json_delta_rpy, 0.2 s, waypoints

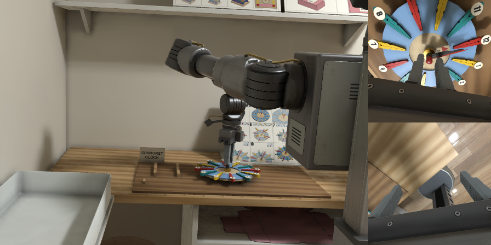R 403 -284 258, 0 0 -100, -50 -87 0, 110. L 513 260 74, 0 0 -100, 86 -51 0, 22. Camera -963 526 488, 98 -6 -19, -6 -100 5

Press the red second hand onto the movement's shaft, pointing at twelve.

{"right": {"position": {"x": 0.2, "y": -0.1, "z": 0.0}, "rotation": {"roll": -0.2, "pitch": -0.1, "yaw": 0.7}}, "left": {"position": {"x": -0.2, "y": 0.3, "z": -0.3}, "rotation": {"roll": 0.0, "pitch": 0.5, "yaw": 0.5}}}
